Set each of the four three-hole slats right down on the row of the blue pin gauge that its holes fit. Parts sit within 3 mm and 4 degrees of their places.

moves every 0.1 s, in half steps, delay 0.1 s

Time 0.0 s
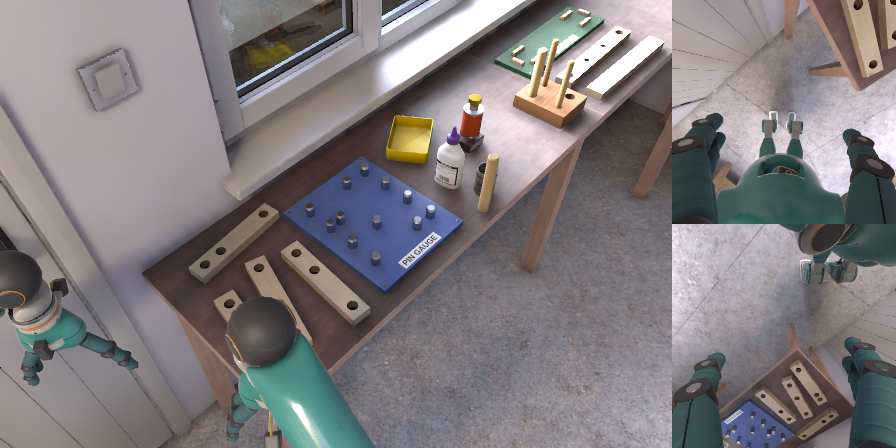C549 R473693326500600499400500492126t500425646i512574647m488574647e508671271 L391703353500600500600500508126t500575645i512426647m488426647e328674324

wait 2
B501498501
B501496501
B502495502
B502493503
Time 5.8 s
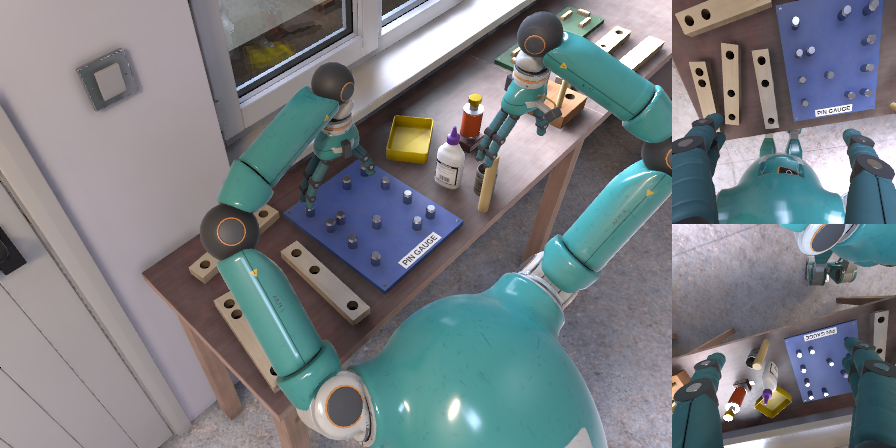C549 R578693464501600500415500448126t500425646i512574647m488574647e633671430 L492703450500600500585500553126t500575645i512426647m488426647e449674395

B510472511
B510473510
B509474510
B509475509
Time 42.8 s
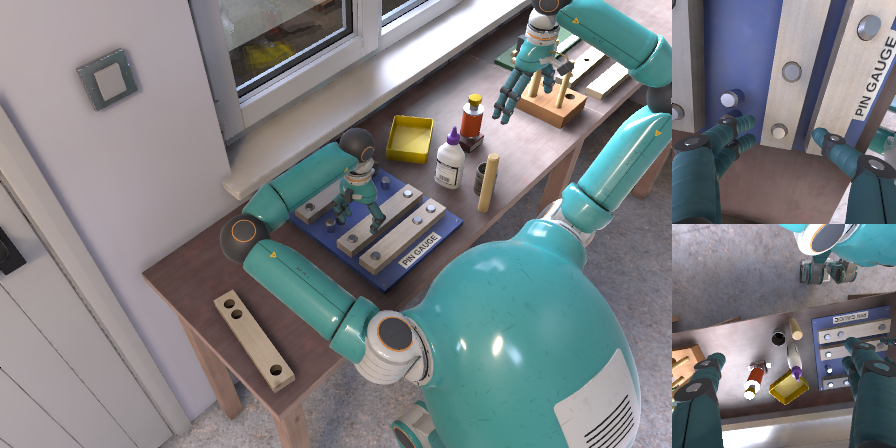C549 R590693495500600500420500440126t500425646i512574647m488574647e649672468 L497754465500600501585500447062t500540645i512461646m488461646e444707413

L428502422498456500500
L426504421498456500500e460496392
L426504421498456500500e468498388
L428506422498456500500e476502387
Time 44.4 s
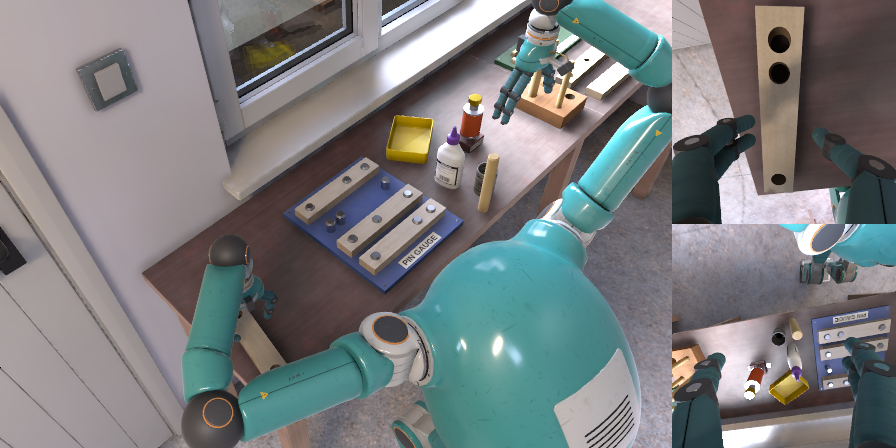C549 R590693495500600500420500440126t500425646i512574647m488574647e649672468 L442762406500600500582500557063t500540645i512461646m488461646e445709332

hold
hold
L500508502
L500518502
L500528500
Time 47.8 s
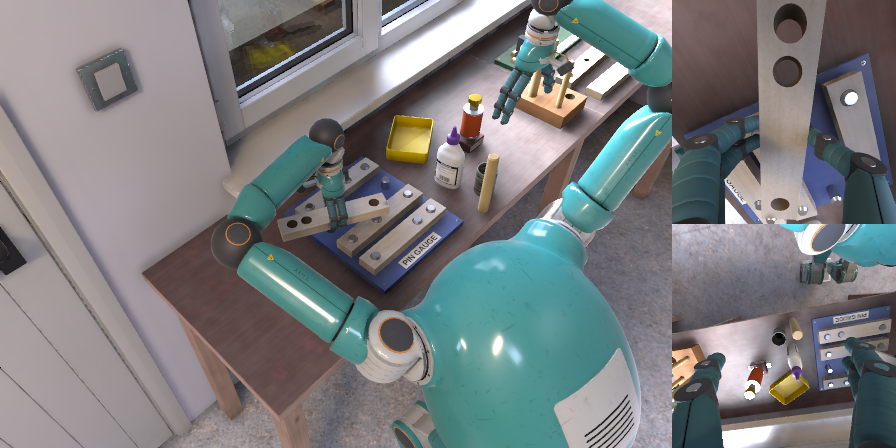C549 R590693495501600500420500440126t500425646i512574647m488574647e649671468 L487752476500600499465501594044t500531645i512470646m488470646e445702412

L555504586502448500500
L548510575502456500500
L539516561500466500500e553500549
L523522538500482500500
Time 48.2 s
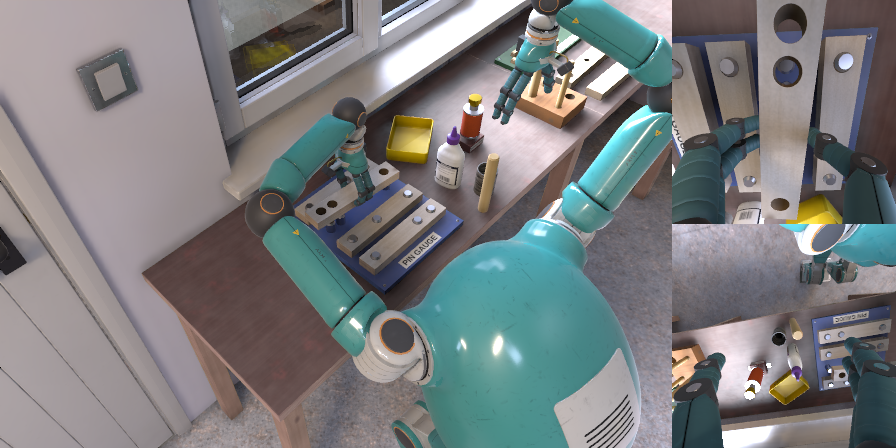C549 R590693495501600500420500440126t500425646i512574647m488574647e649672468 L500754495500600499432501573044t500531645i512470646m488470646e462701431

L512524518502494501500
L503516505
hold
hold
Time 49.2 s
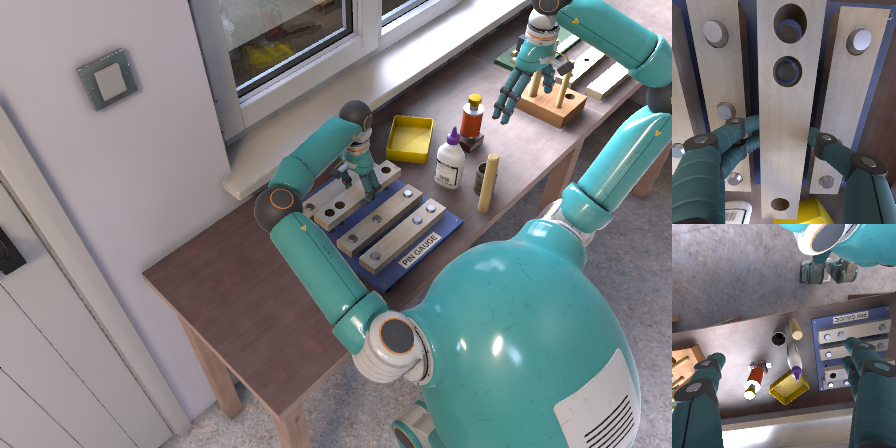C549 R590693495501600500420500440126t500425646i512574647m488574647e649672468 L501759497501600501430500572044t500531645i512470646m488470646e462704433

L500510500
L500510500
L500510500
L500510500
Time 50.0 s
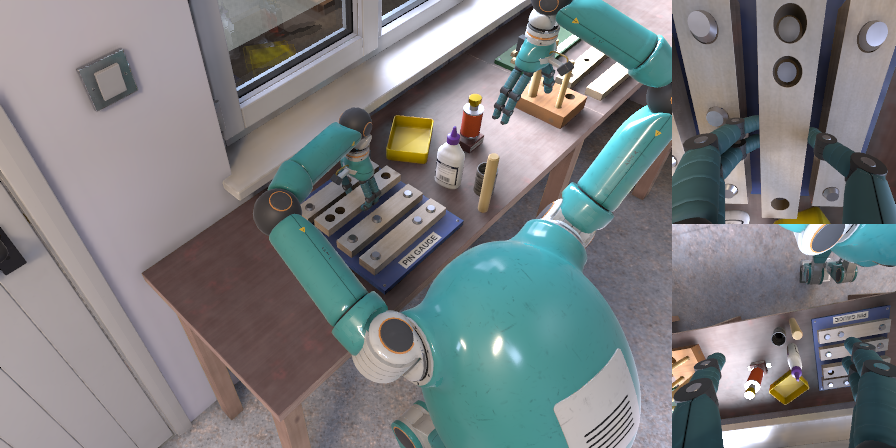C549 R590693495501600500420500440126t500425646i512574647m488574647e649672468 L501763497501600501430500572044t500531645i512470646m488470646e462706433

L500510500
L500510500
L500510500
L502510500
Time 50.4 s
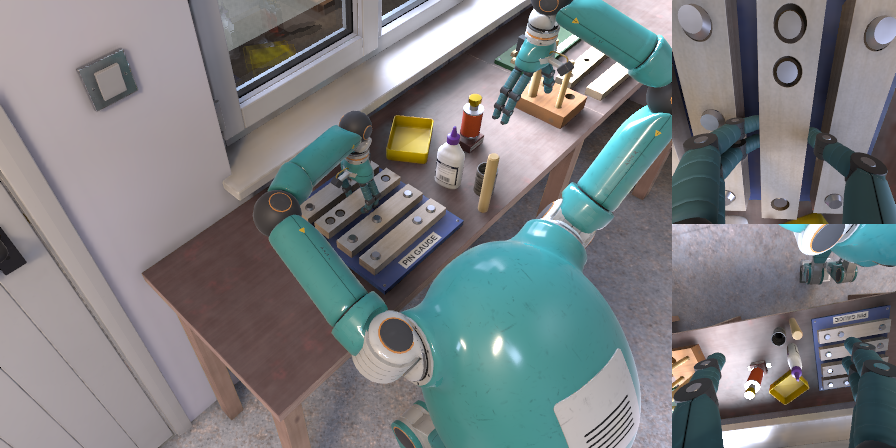C549 R590693495501600500420500440126t500425646i512574647m488574647e649672468 L501766497501600501430500572044t500531645i512470646m488470646e461707433

L502510500
L500508500t500486497i500511498m500511498
Lt500499500i500500501m500500501
Lt500501500i500499500m500498500
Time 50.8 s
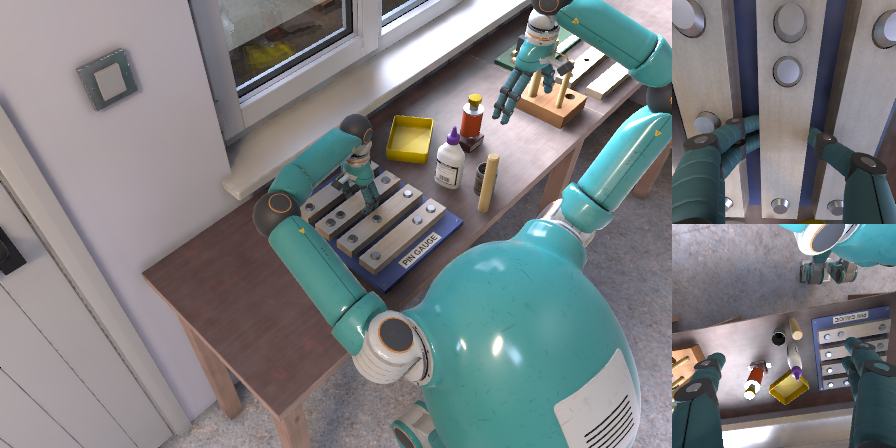C549 R590693495501600500420500440126t500425646i512574647m488574647e649672468 L501767497501600501430500572044t500531645i512469646m488470646e461708433

Lt500502500i500497500m500497500
Lt500502500
Li500498500m500498500
Li500498500
Li500498500m500498500
hold
Li500497500
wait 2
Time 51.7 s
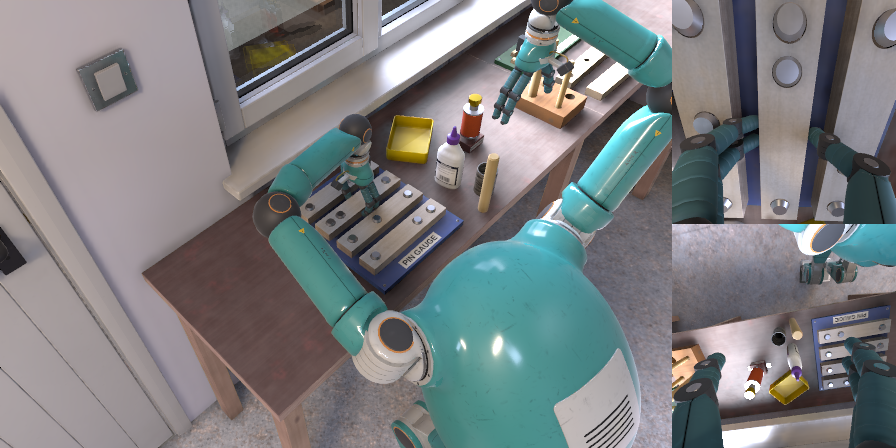C549 R590693495501600500420500440126t500425646i512574647m488574647e649672468 L501767497501600500430500572051t500534645i512466646m488466647e461708433

L501490498m500498500
L501474498
L501446498
L503422495t500504500i500497500m500496500
L511410487t500513500i500489500m500488500
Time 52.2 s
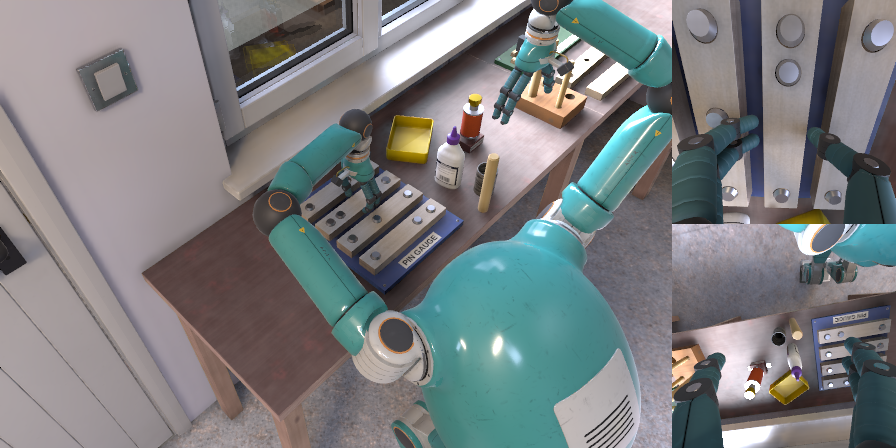C549 R590693495501600500420500440126t500425646i512574647m488574647e649672468 L501761497501600501430500572053t500535645i512464647m488465647e462705433

L519408477t500513500i500488500m500488500
L525416467498498500500t500510500
L528428463
L524452470
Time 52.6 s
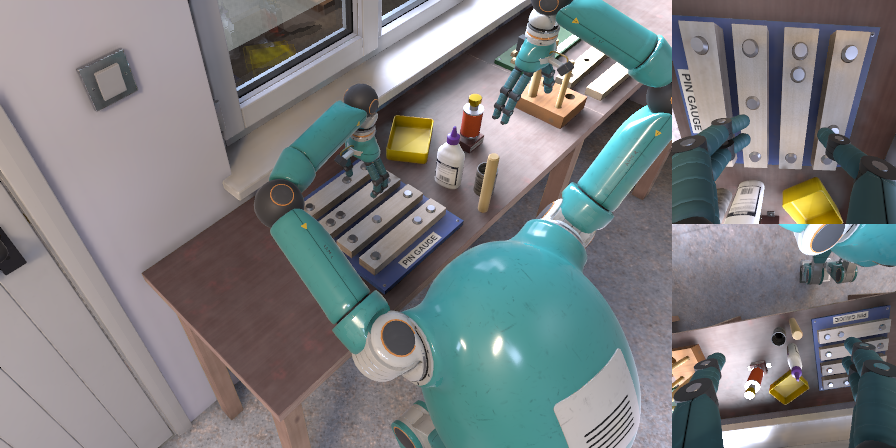C549 R590693495501600500420500440126t500425646i512574647m488574647e649672468 L506741491501600500430500571078t500548645i512453647m488453647e464694429

L516472480
L508488490
hold
hold
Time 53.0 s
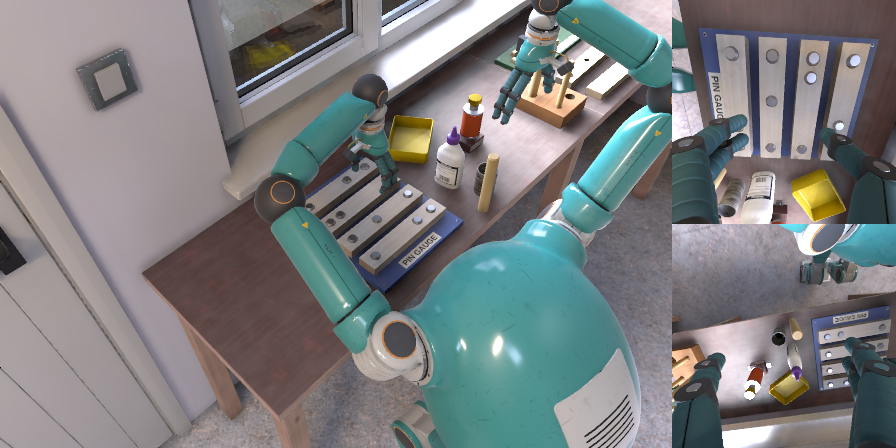C549 R590693495501600500420500440126t500425646i512574647m488574647e649672468 L509735487500600500430500571079t500549645i512452647m488452647e465691428

hold
hold
hold
hold
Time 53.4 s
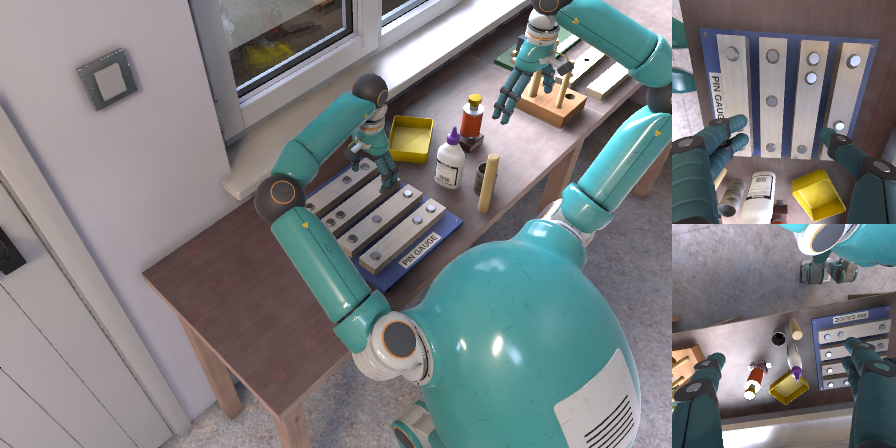C549 R590693495501600500420500440126t500425646i512574647m488574647e649672468 L509735487501600500430500571079t500549645i512452647m488452647e465691428

hold
hold
hold
hold
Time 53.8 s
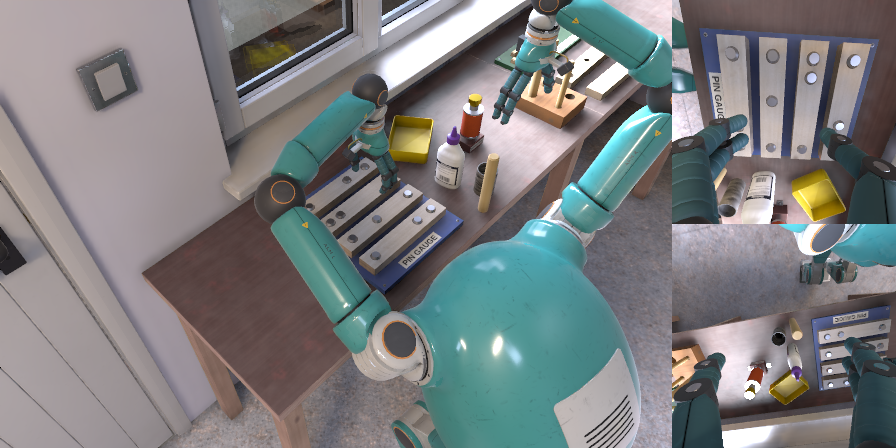C549 R590693495501600500420500440126t500425646i512574647m488574647e649672468 L509735487501600500430500571079t500549645i512452647m488452647e465691428

done
